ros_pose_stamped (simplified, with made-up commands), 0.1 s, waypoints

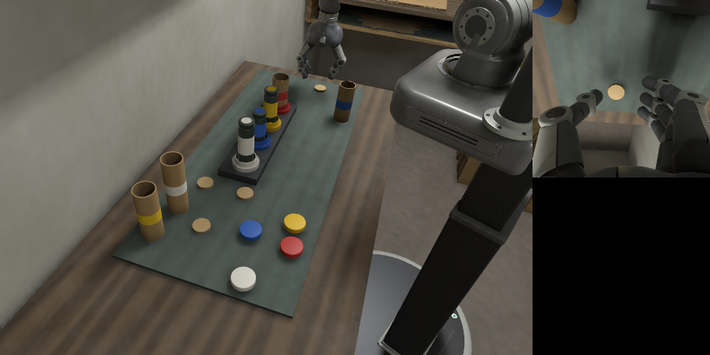R 570 -208 92, 1 1 -100, 90 43 1, 64, tips 0 -44 176, 30 43 178, 0 43 178, -30 43 178. Base. Camera -108 875 720, 47 -58 -67, -75 -67 5
pose: {position: {x: 0.5697, y: -0.2079, z: 0.0920}, orientation: {x: -0.534, y: -0.845, z: -0.008, w: 0.000}}
gripper: {position: 0.0642}
thumb: {thumb_x: 0.0000, thumb_y: -0.0444, thumb_z: 0.1760}
index: {index_x: 0.0303, index_y: 0.0425, index_z: 0.1779}
middle: {middle_x: 0.0000, middle_y: 0.0431, middle_z: 0.1779}
ring: {ring_x: -0.0303, ring_y: 0.0426, ring_z: 0.1779}
base: {forward: 0.0000, left: 0.0000, turn_left: 0.000}

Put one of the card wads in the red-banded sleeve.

pose: {position: {x: 0.5703, y: -0.2330, z: 0.0629}, orientation: {x: -0.531, y: -0.847, z: -0.022, w: -0.015}}
gripper: {position: 0.0641}
thumb: {thumb_x: 0.0000, thumb_y: -0.0437, thumb_z: 0.1755}
index: {index_x: 0.0303, index_y: 0.0424, index_z: 0.1780}
middle: {middle_x: 0.0000, middle_y: 0.0435, middle_z: 0.1783}
ring: {ring_x: -0.0303, ring_y: 0.0425, ring_z: 0.1779}
base: {forward: 0.0007, left: 0.0000, turn_left: 0.000}
